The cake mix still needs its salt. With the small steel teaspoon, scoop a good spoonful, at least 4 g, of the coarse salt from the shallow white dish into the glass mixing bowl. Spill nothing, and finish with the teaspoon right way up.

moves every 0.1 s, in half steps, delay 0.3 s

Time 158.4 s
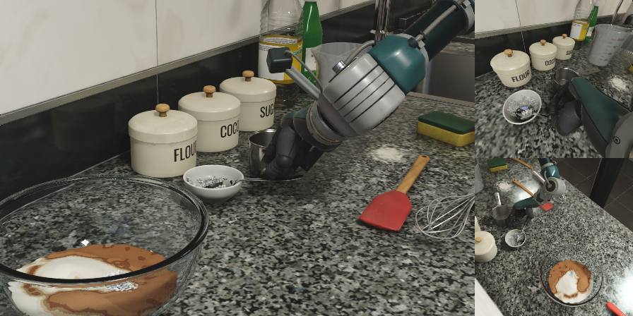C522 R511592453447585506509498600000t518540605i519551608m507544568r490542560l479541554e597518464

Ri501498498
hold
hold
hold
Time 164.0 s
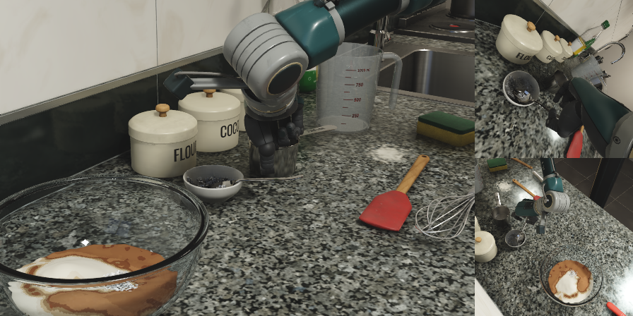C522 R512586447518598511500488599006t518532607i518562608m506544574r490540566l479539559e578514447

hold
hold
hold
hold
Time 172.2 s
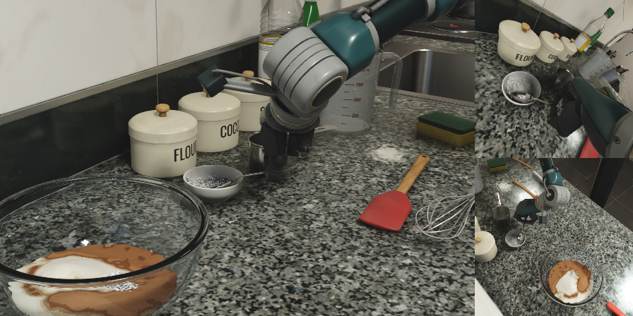C522 R513590448493599509499491600000t517537606i519554608m507545564r490542557l479541552e585515455

R503496501498500518500
R504496500498500511500
R504498499498500507500
hold
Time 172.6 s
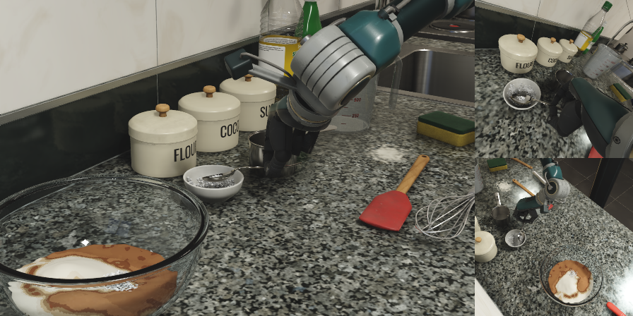C522 R513589448476597507499493600000t518538606i519554608m507544566r490542558l478541553e591515460

hold
hold
hold
R501500502502502495500
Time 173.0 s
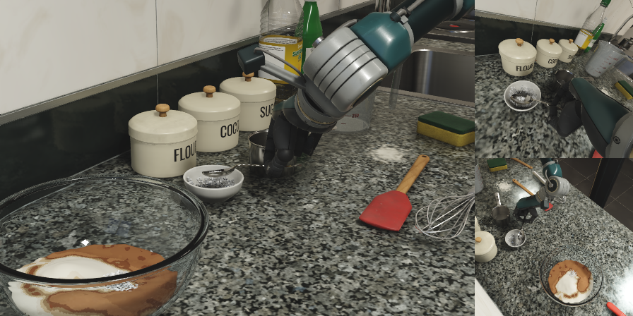C522 R512589449470595506500494600000t518538606i519554608m507544566r490542558l478541553e593515461

R498502505507504489500
R496506508509506484500
R497510510510508481500
R498510505508504486500
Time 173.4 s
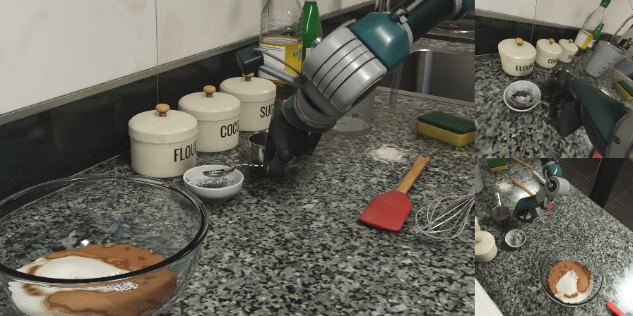C522 R513589449472596507500493600000t518538606i519554608m507544566r490542558l478541553e592515461

R501508502504502492500
R503504503
R502502499
R503502497
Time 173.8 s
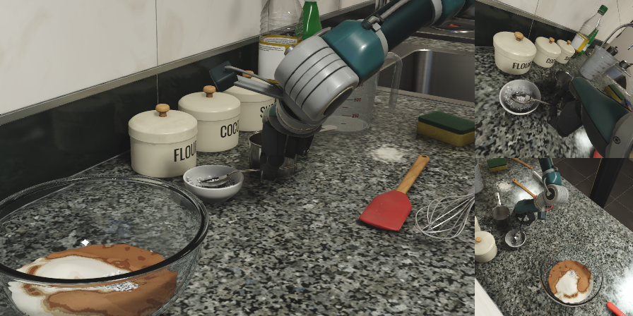C522 R512591451484598514503487599000t518538606i519554608m507544566r490542558l478541553e586516456

R503500497
hold
hold
hold
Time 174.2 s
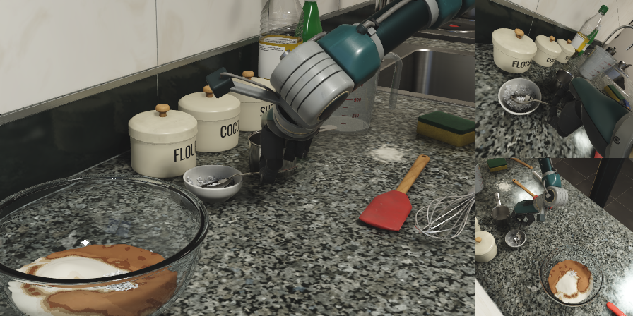C522 R512592451485598514503486599000t518538606i519554608m507544566r490542558l478541553e586516455

Rt500502500r500500501
Rt500501500i500499499r500500501
Rt500499500i500501500r500500499
Rt500499500i500502500r500500499
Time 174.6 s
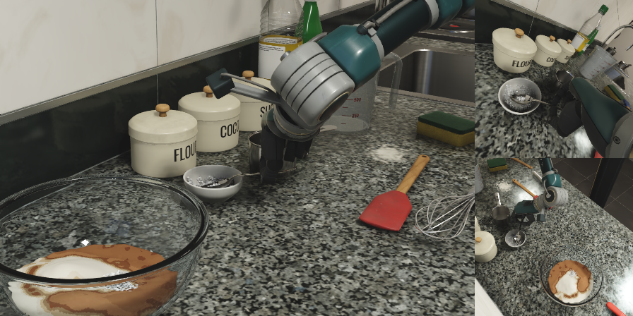C522 R512592451485598514503486599000t518538606i519554608m507544566r490542558l478541553e586516455

Rt500498500i500502500
Rt500497500i500503500
R502498499t500494500i499507500m500500501r500500501l500500501
Rt500496500m500499505r500498503l501498503
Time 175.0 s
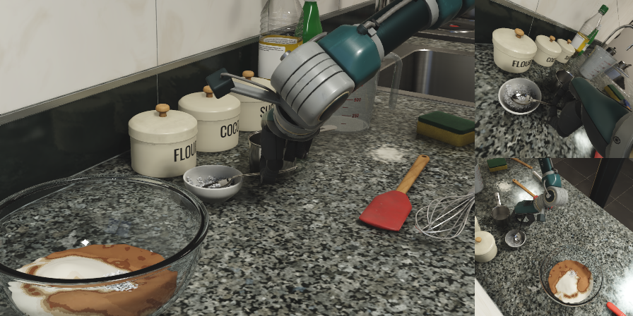C522 R512592451485598514503486599000t518537606i519555608m507544566r490542558l478541553e586516455

Rm500500506r500498504
Rm499500506r500498504l501499503
Rr500499503
Rr500500502l500500502
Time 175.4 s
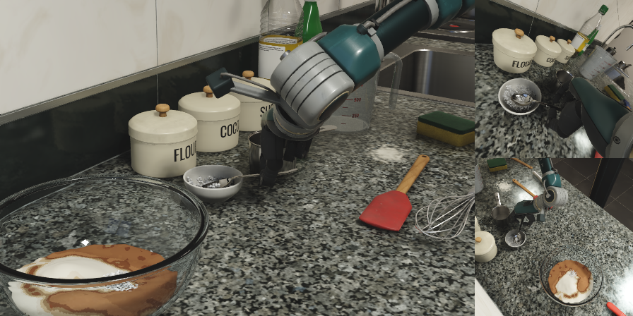C522 R512592452485598514503486599005t518532606i518561608m507544567r490542559l478540554e586516455

Rm500500501r500500502l500500502
Rr500500502
R504498499502500499500l500500502
R501498497502498493500
R501498497499498485500e487496488
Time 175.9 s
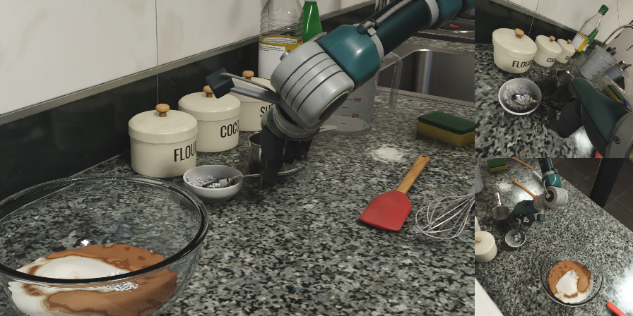C522 R512592452485598514503486599006t518531606i518563608m506543574r490540565l479539558e586516455

R501498497497496475500
R499498498497494469500
R499498498498492467500
R499498498498492467500
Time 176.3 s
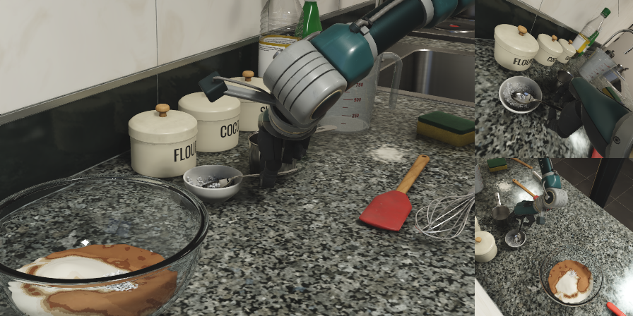C522 R512593451493599514501486599006t518531606i518563608m506543574r490540566l478539560e584516454

R501498497498494473500
R501498497499496481500
hold
R504498499499500498500
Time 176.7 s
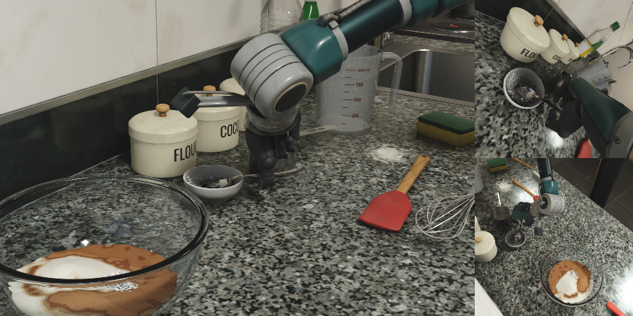C522 R512593451517598512492490599006t518531606i518563608m506543574r490540566l478539560e579516449

hold
hold
hold
hold
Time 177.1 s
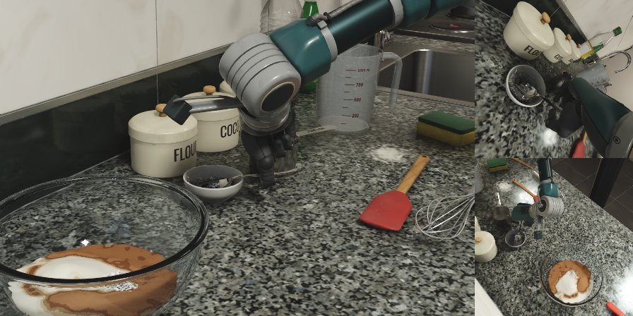C522 R512593451523597511490491599006t518531606i518563608m506543574r490540566l478539560e578517446

hold
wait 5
R503502501489500500500
R502504506478498498500
hold
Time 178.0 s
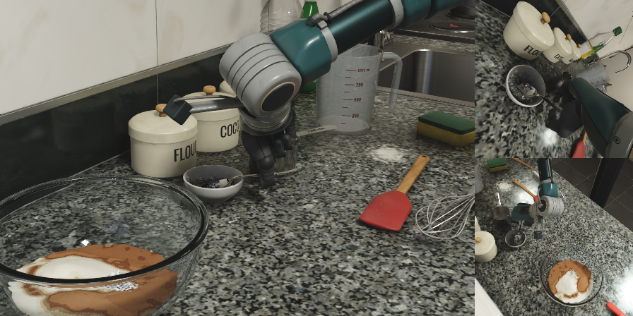C522 R512593451523597511491491599006t518531606i518563608m506543574r490540566l478539560e578517446

R503498501496500500500
hold
R503498497
hold
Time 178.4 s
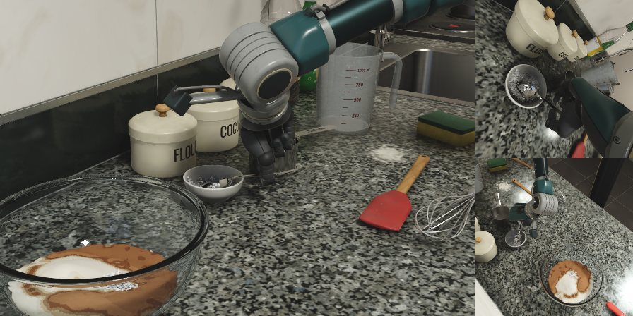C522 R512593452524597502490501599006t518531606i518563608m506543574r490540566l478539560e579517448

hold
hold
hold
hold
hold
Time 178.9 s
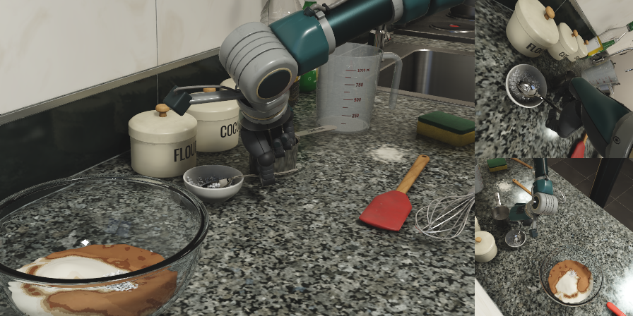C522 R512593451524597502490501599006t518531606i518563608m506543574r490540566l478539560e579517448

hold
hold
Rt500504500i500495500
R504500499t500505500
Ri501495500
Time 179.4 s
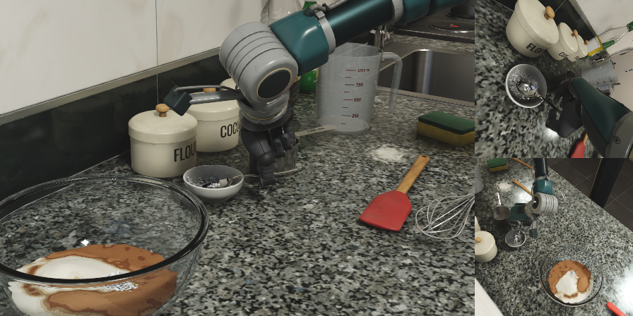C522 R512593451524597502490501599006t518531606i518563608m506543574r490540566l478539560e579517448

Ri501495500
Ri501495500
Rt500501500i500495499
Rt500499499i500499498
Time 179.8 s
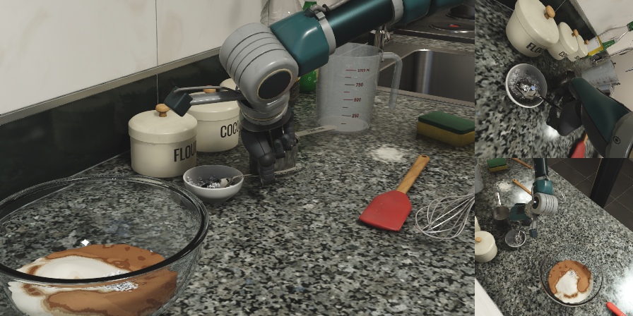C522 R512594451524597502490501599000t518536606i519558608m506543574r490540566l478539560e579517448

Rt500502498i500497497m500500498r500501498l501501498
Rt501504497i501496497m500500497r500500497
Rm500500497l501500497
Rt501505498i501496499m500500497r500500497l500500497
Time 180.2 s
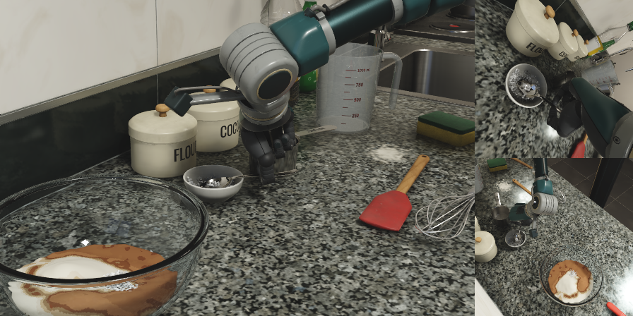C522 R512594451524597502490501599000t518535606i519555608m506543574r490540566l478539560e579517448

Rt500503499i500498500m500500497r500500497
Rm500500497r500500497l500500498
Rm500500497r500501498l500501498
Ri500497499m500501498
